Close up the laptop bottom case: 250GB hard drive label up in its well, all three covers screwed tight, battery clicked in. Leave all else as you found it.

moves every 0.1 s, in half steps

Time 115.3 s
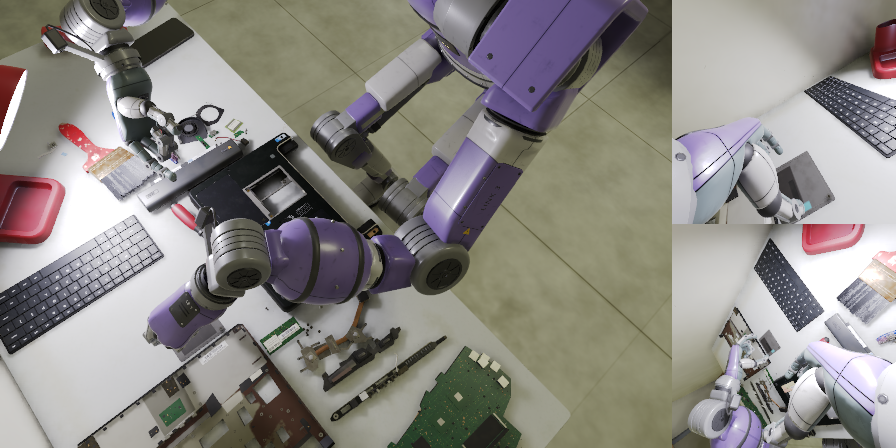C564 R450650352575499434477593472048t515503624i515590625m507544574r490540566e445636461 L454689299494599511578498563047t515495623i515411623m507457574r490460566e547665320

R480488502512526483500 L500526502e506506505
R484490502510520485500 L500522500
R490494501507512489500 L500514500
R494496499504506496500 L500506500
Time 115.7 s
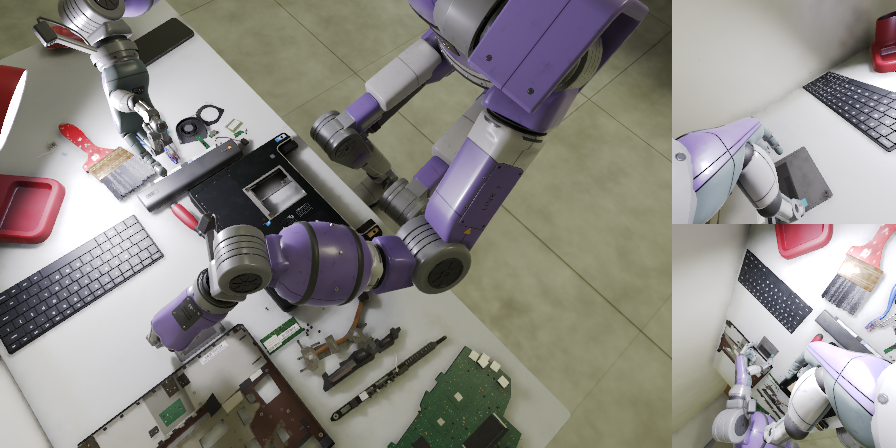C564 R446648352566497425483596480048t515503624i515590625m507544574r490540566e445634464 L454693299494599511578498563047t515495623i515411623m507457574r490460566e548666321

hold
R500500500500500500500
hold
L500500500
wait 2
L500502500
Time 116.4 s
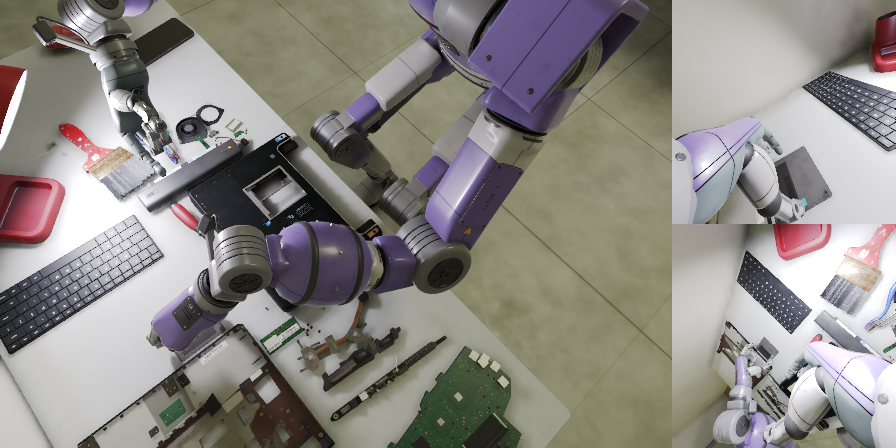C564 R446648352565497424483597481048t515503624i515590625m507544574r490540566e445634464 L454693299494599511578498563047t515495623i515411623m507457574r490460566e548666321

L500504500500498500500
L500508502
L500510502
L500510502
